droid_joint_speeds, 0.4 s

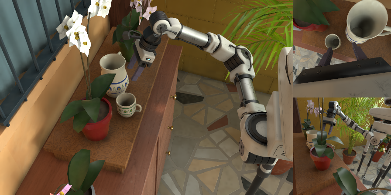R joints 79 101 -59 96 -72 92 -2, 723 -190 1187, 39 23 -89, 46 -89 -2, 62. Torso joints 641. Camera 463 645 1972, 16 -66 -73, -97 -24 0

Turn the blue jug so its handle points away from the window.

[-0.37, 0.11, -0.09, -0.79, -0.12, -0.01, -0.43, 0.00, 0.000]
